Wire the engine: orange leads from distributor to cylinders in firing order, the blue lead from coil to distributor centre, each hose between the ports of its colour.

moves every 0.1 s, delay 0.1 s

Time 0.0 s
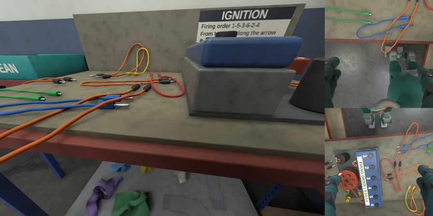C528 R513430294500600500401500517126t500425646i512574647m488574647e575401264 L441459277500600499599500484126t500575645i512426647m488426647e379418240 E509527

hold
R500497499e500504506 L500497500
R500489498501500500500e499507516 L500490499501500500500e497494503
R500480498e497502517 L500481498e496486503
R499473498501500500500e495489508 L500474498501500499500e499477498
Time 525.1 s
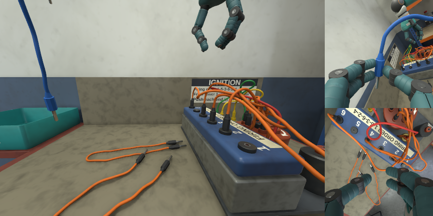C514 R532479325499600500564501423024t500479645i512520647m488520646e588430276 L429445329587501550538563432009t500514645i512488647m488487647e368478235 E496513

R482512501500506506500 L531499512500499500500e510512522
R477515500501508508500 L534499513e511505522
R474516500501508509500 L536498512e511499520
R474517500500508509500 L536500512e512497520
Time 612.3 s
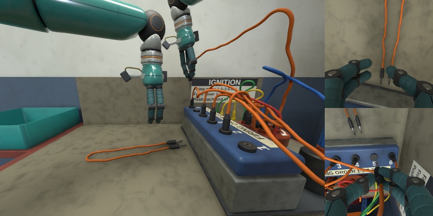C514 R527495359525596512492490599002t500487644i512508647m488506646e554447290 L492528329500600500472500596024t500521645i512480646m488480646e432472285 E496513

R499538499
R502535500
R508526501
R514516501e514502500
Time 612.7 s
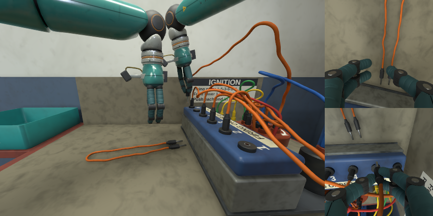C514 R527511359525596512491490599002t500487644i512508647m488506646e557453292 L492528329500600500472500596024t500521645i512480646m488480646e433472285 E496513

R518506500
R520500500
R518500500t500522488i500479489m500483491
R514499501
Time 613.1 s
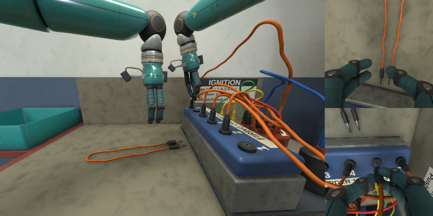C514 R535513359525596512491489599002t500487644i512508647m488506646e564453292 L492528329500600500472500596024t500521645i512480646m488480646e433472285 E496513

R508499500
hold
hold
hold
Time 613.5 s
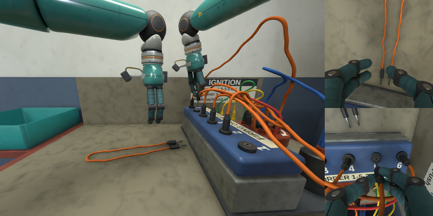C514 R538513359525596512491490599002t500488644i512508647m488506646e567453292 L492528329500600500472500596024t500521645i512480646m488480646e433472285 E496513

hold
hold
R499503500501500501500
R497506500501500502500
R498509500
